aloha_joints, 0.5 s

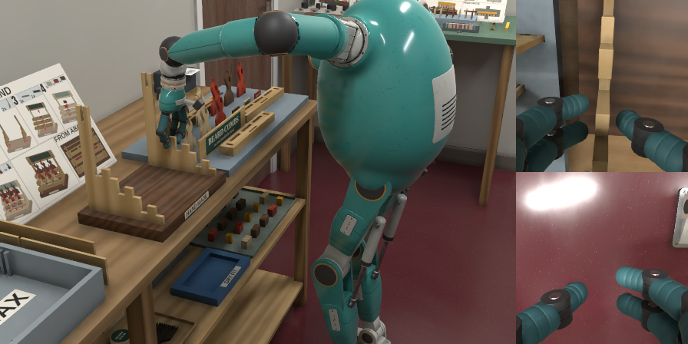R joints -3 59 -74 90 7 -31 -15, 12 -390 490, 0 -2 -100, 0 100 -2, 21, tips 0 -20 146, 12 18 146, -12 18 146. L joints 105 119 -114 112 -81 65 109, 316 532 968, 14 0 -99, -17 98 -3, 20, tips 0 19 145, 12 -18 147, -12 -18 146. Torso joints 487. Base. Camera -686 1664 1586, 49 -76 -43, -84 -54 -1
[1.840, 2.083, -1.989, 1.959, -1.421, 1.141, 1.910, 0.16, 0.000, 0.019, 0.145, 0.012, -0.018, 0.147, -0.012, -0.018, 0.146, -0.054, 1.037, -1.290, 1.575, 0.124, -0.547, -0.264, 0.17, 0.000, -0.020, 0.146, 0.012, 0.018, 0.146, -0.012, 0.018, 0.146, 0.487, 0.000, 0.000, 0.000]

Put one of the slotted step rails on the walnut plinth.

[1.967, 2.116, -1.965, 1.946, -1.399, 1.299, 1.902, 0.39, 0.000, 0.036, 0.145, 0.012, -0.035, 0.147, -0.012, -0.035, 0.146, -0.054, 1.036, -1.293, 1.572, 0.127, -0.546, -0.266, 0.17, 0.000, -0.020, 0.146, 0.012, 0.018, 0.146, -0.012, 0.018, 0.146, 0.488, 0.000, 0.000, 0.000]
